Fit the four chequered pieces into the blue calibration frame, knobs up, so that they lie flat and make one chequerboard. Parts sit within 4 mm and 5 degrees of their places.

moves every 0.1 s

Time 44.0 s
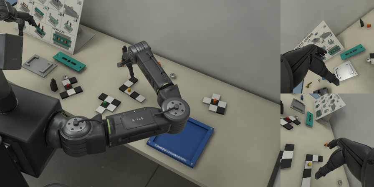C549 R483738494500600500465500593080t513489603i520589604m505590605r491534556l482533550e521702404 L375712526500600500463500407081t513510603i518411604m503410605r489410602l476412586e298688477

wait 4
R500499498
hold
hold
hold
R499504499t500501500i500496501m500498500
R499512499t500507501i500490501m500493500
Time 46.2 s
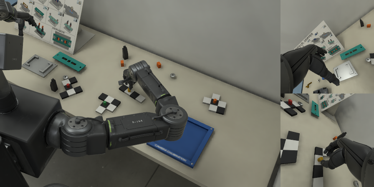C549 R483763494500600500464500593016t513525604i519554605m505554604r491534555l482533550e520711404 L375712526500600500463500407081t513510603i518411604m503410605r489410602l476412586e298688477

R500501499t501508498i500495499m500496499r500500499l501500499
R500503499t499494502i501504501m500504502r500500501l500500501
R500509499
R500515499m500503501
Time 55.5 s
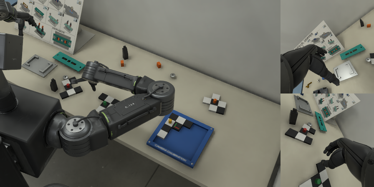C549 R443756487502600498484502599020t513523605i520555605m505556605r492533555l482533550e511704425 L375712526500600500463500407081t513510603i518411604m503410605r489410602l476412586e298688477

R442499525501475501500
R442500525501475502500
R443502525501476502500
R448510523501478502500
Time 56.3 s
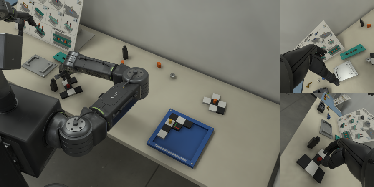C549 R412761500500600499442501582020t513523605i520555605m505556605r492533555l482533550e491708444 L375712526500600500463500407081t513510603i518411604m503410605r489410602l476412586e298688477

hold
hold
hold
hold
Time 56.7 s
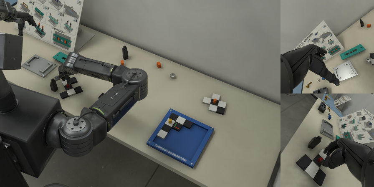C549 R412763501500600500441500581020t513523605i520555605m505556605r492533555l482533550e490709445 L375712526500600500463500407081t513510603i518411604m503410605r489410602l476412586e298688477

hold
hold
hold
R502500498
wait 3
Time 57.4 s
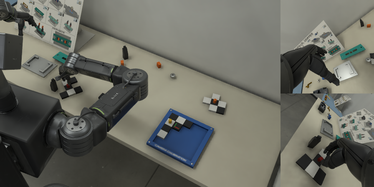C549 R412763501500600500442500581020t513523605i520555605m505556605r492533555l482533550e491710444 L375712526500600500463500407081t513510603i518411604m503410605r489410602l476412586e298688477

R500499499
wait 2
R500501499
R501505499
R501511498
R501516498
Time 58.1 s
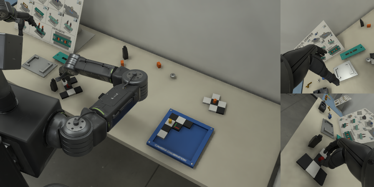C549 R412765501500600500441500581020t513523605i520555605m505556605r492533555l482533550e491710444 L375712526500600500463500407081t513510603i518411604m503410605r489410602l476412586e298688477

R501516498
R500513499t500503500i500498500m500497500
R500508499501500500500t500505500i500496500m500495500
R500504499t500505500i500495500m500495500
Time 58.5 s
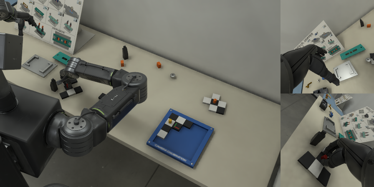C549 R412769501500600500442500581014t513526605i520553605m505553605r492533555l482533550e490713444 L375712526500600500463500407081t513510603i518411604m503410605r489410602l476412586e298688477

Rt500505500i500495500m500495500
Rt500499500i500495500m500495500
Rt500499500i500495500m500495500
Rm500494500
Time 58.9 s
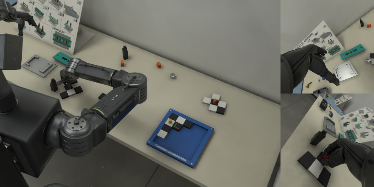C549 R412770501500600500442500581009t513526605i521547606m506548606r492533555l482533550e490714444 L375712526500600500463500407081t513510603i518411604m503410605r489410602l476412586e298688477

R501497499t501509498i499499499m500498499
R501493498t501516495i499497498m499497497r500500498l500500498
R501484498t502519494i498496498m499496497
R500476499t501515495i498494498m499494497r500500497
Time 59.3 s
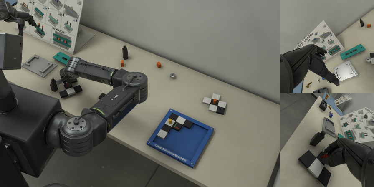C549 R412767501500600500442500581006t513530604i520549605m505548605r492533553l482533548e490713444 L375712526500600500463500407081t513510603i518411604m503410605r489410602l476412586e298688477

R500478499i498492497m500493496l501500498
Rt501514495i498490496m500492496r500500498
Rt501515495r500500498l501500498
Rr500500498l500500498
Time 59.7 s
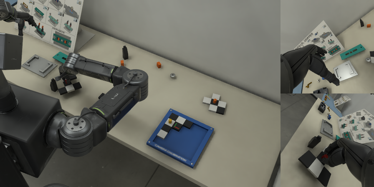C549 R412763501500600500442500581006t513529604i519548605m505548605r492533551l483533546e491710444 L375712526500600500463500407081t513510603i518411604m503410605r489410602l476412586e298688477

Ri499491497r499500498
hold
R501497498r500501498l500501499
R502492498
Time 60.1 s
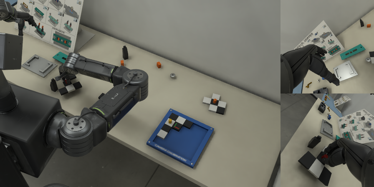C549 R412763501500600500442500581006t512529604i521548605m505548605r492534549l482533544e491710444 L375712526500600500463500407081t513510603i518411604m503410605r489410602l476412586e298688477

R509486494500502500500
R521479486500506500500e518486489
R535479477500509500500r499501499l500501499e531486478
R548484469500512500500e540489467
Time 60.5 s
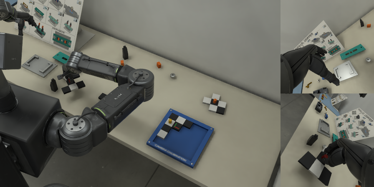C549 R419757497500600501447499585006t512529604i521548605m505548605r492535548l482534543e496707441 L375712526500600500463500407081t513510603i518411604m503410605r489410602l476412586e298688477

R556491464500514500500e544494458
R560496461500515500500e544497451
R562499460500516500500e543497445
R562500460500516499500
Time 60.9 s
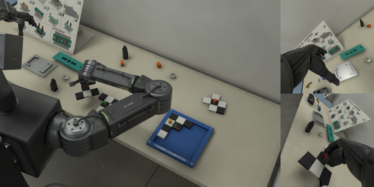C549 R438755485500600502461498592005t512529604i521548605m505548605r491535547l482535543e510705426 L375712526500600500463500407081t513510603i518411604m503410605r489410602l476412586e298688477

R562500460500516499500
R562500460499516499500
R561500460499516500500
R561500460499515500500
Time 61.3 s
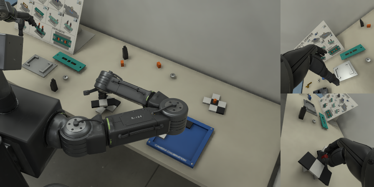C549 R457755472500600502478499598005t512529604i521548605m505548605r491535547l482535543e521705405 L375712526500600500463500407081t513510603i518411604m503410605r489410602l476412586e298688477

R561500460500515500500
R562500460500516499500
R562500460500516499500
R562500460500516499500
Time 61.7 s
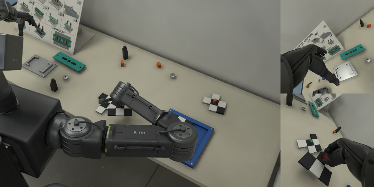C549 R477755460501600502495498600005t512529604i521548605m505548605r491535547l482535543e525703380 L375712526500600500463500407081t513510603i518411604m503410605r489410602l476412586e298688477

R562500460500516500500
R561500460500516500500t503516494r500501499
R561499460500516500500
R561499460500516499500
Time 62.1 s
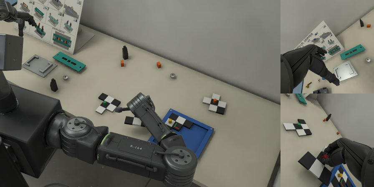C549 R497755447501600503513497599005t512530604i521548605m505548605r491536547l482535543e521698356 L375712526500600500463500407081t513510603i518411604m503410605r489410602l476412586e298688477

R561499460500516499500e476490447
R561499461500515499500e476493453
R558500462500515500500
R554502465500514500500
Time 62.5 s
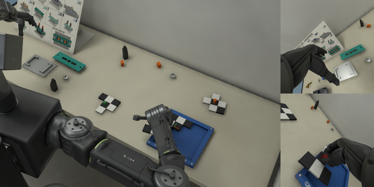C549 R516756435501600503529497596005t512530604i521548605m505548605r491536547l482535543e513695340 L375712526500600500463500407081t513510603i518411604m503410605r489410602l476412586e299688477

R543509471500512500500
R529517480
R516522489
R507521495500502499500
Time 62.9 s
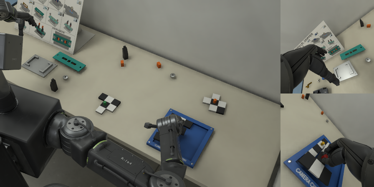C549 R526761429501600503537497593005t512530604i521548605m505548605r491536547l482535543e509694335 L375712526500600500463500407081t513510603i518411604m503410605r489410602l476412586e298688477

R502515498
R500508499
R499503499500500500500
hold
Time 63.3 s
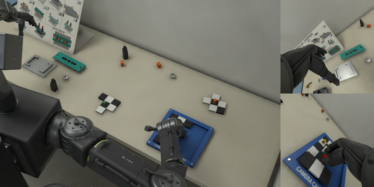C549 R526764429502600502538497593005t512530604i521548605m505548605r491536547l482535543e510694336 L375712526500600500463500407081t513510603i518411604m503410605r489410602l476412586e298688477

hold
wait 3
R498499500
Ri497491496
hold
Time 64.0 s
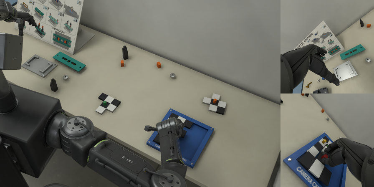C549 R526764429501600502538497593005t512530604i520548605m505548605r491536547l482535543e510694336 L375712526500600500463500407081t513510603i518411604m503410605r489410602l476412586e298688477

hold
hold
R499500499500504500500
R499501499500507501500
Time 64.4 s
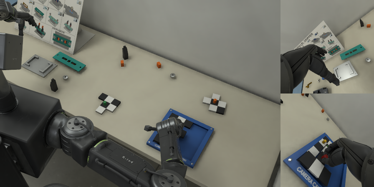C549 R526764429501600502538497592006t512530604i519548605m505548605r491536547l482535543e510694336 L375712526500600500463500407081t513510603i518411604m503410605r489410602l476412586e298688477

R499502500500507501500
R499503500
R499504499
R499504499
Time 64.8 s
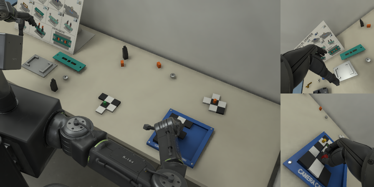C549 R525765429501600502544498590006t512530604i519548605m505548605r491536547l482535543e511695337 L375712526500600500463500407081t513510603i518411604m503410605r489410602l476412586e298688477

R499504499
R499504499
hold
hold
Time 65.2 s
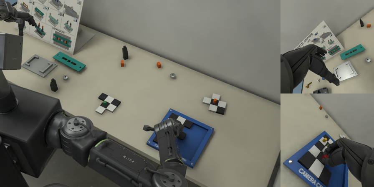C549 R525767429501600502544498590006t512530604i519548605m505548605r491536547l482535543e511695337 L375712526500600500463500407081t513510603i518411604m503410605r489410602l476412586e298688477

hold
hold
R499501500
R499503500500499500500
R499504500
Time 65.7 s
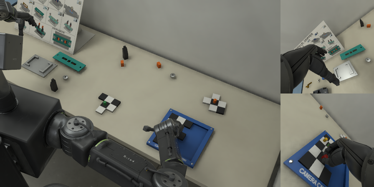C549 R525768429500600502544498590006t512530604i519548605m505548605r491536547l482535543e511695337 L375712526500600500463500407081t513510603i518411604m503410605r489410602l476412586e298688477

R499504499t502511496i499493497m500494497
R499503499500499500500t501504499i500498499m500498499
R499502499t500499500i500501500m500501500
Rt500499500i500502500m500502500
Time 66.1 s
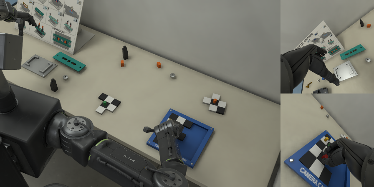C549 R525769429500600502543498590008t512528604i520549605m505549605r491536547l482535543e511695338 L375712526500600500463500407081t513510603i518411604m503410605r489410602l476412586e298688477

Rt500498500i499502500m500502500
R499496500t500498500i500502500m500502500
R497489501500498499500t500495500i500505500m500506500r500499501l500500501
R489477506500494499500t500496500m500505500r500498503l500498502
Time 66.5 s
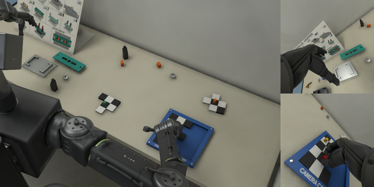C549 R525767429501600502542498591016t512525604i520553605m505553605r492535547l482535543e511695338 L376712526500600500463500407081t513510603i518411604m503410605r489410602l476412586e298688477

R479467513500489499500r500499505l500499504e500500501
R466465521500482500500l500499503e504501508
R457470527500477500500t501500500r500500502e509503516
R451481531500473500500r500500503l500500501e515503526
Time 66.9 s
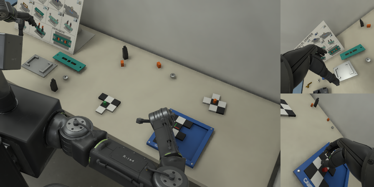C549 R514757436501600502523498597020t512523604i520555605m505556605r492534552l482533547e512695339 L375712526500600500463500407081t513510603i518411604m503410605r489410602l476412586e298688477

R449491532499472500500l501500501e519506533
R448496533499471500500
R448499532500471500500r500500502l500500501
R448499532500472500500l500500501
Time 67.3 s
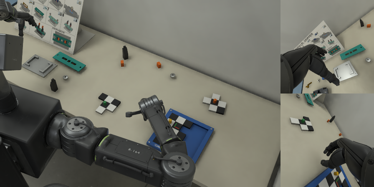C549 R498756447501600501492499600020t513523604i520555605m505556605r492534555l482533548e519697351 L375712526500600500463500407081t513510603i518411604m503410605r489410602l476412586e299688477

R448499532500472500500l500500501
R448499533500472500500l500500501
R448500533500472501500l500500501
R448499533500472501500e508507563
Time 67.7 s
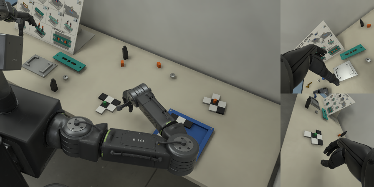C549 R482756458501600501462500592020t513523604i520555605m505556605r492534555l482533549e524701368 L375712526500600500463500407081t513510603i518411604m503410605r489410602l476412586e299688477

R448499532500472500500e504505565
R448499532500472500500l501500501
R449502531500472500500
R453509529500475501500
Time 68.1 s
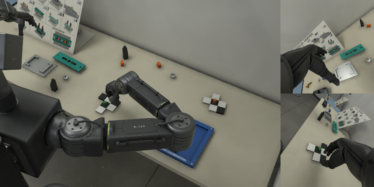C549 R466756469501600500435501576020t513523604i520555605m505556605r492534555l482533550e525702389 L375712526500600500463500407081t513510603i518411604m503410605r489410602l476412586e298688477

R460517525500478501500
R472520517501485500500
R484518509501491500500
R493511503
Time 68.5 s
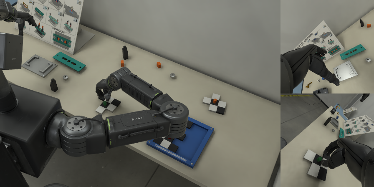C549 R457762474500600500423500564020t513523604i520555605m505556605r492534555l482533550e521706403 L375712526500600500463500407081t513510603i518411604m503410605r489410602l476412586e298688477

hold
hold
hold
R500500499
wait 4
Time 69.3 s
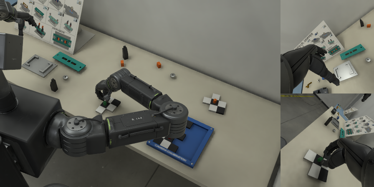C549 R456763474500600500423500564020t513523604i520555605m505556605r492534555l482533550e521707404 L375712526500600500463500407081t513510603i518411604m503410605r489410602l476412586e298688477

hold
R501502498
R501505498
R501512498
R500517499
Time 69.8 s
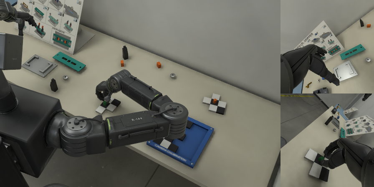C549 R457765474500600501423500564020t513523604i520555605m505556605r492534555l482533550e521708403 L375712526500600500463500407081t513510603i518411604m503410605r489410602l476412586e298688477

R500517499
R500513499t500503500i500498500m500497500
R500508499t500505500i500496500m500495500
Rt500505500m500495500
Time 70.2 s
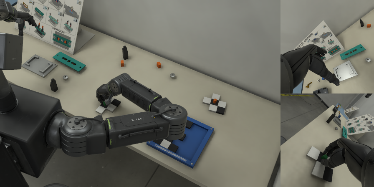C549 R457770474500600500423500564013t513526605i520553605m505552605r492534555l482533550e521710404 L375712526500600500463500407081t513510603i518411604m503410605r489410602l476412586e298688477

R500502499t500505500i500496500m500495500
Rt500504500i500496500m500495500
Rt499500500i500496500m500495500
Rt500501499i500499500m500499499
R500497499t501508497i499498499m500497498r500500499l500500499
